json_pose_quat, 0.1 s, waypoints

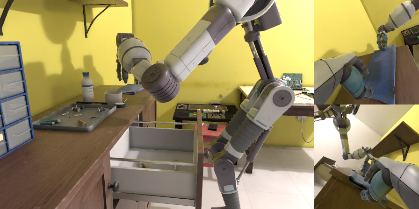R 612 -360 234, 3 79 -61, 3 61 79, 31, tips 22 30 153, 30 82 155, 6 82 155. L 646 -99 312, 5 -6 -100, -54 84 -8, 44, tips 21 -26 153, 30 -90 154, 6 -90 154. Camera 233 1221 520, 16 -95 -26, -99 -16 -1
{"right": {"position": [0.612, -0.360, 0.234], "rotation": [0.004, 0.021, 0.896, 0.443], "gripper": 0.031, "thumb": [0.022, 0.030, 0.153], "index": [0.030, 0.082, 0.155], "middle": [0.006, 0.082, 0.155]}, "left": {"position": [0.646, -0.099, 0.312], "rotation": [0.013, -0.280, 0.959, -0.036], "gripper": 0.044, "thumb": [0.021, -0.026, 0.153], "index": [0.030, -0.090, 0.154], "middle": [0.006, -0.090, 0.154]}}

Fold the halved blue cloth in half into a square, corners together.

{"right": {"position": [0.613, -0.363, 0.236], "rotation": [0.003, 0.021, 0.899, 0.437], "gripper": 0.019, "thumb": [0.022, 0.037, 0.153], "index": [0.030, 0.075, 0.155], "middle": [0.006, 0.075, 0.155]}, "left": {"position": [0.645, -0.099, 0.312], "thumb": [0.021, -0.024, 0.153], "index": [0.030, -0.091, 0.154], "middle": [0.006, -0.091, 0.154]}}
